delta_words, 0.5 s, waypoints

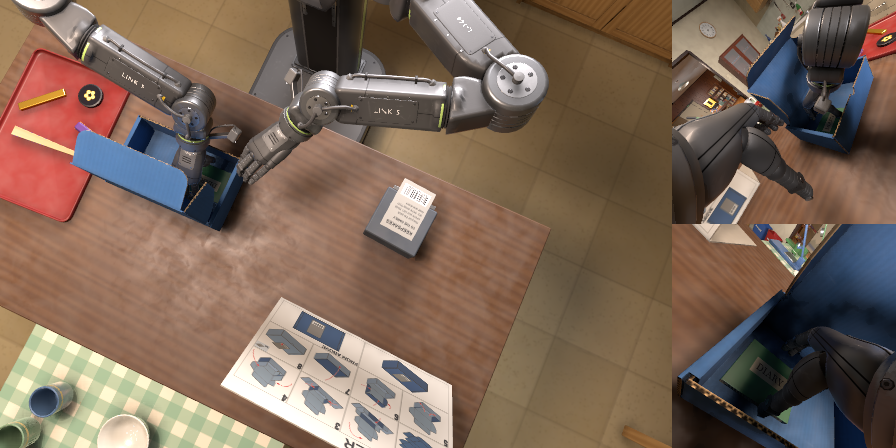R -288 1005 233, 0 100 0, -40 0 -92, 77, tips 12 -5 105, 20 84 106, 5 86 106, -8 35 47, -18 35 43. L -136 872 243, -18 98 -11, 84 21 51, 81, tips 13 11 103, 18 -88 104, 4 -89 105, -10 -90 102, -24 -87 86. Base. Camera 1047, 1 99 13, 100 -1 0

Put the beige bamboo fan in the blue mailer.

R left 58 up 73 away 53 tipaway 0 open 3t500499500i500501500m500500500r500499507l500498505 L right 1 away 1 tipaway 0t500500500i501499499m500501500r500500500l500499499 B500500500
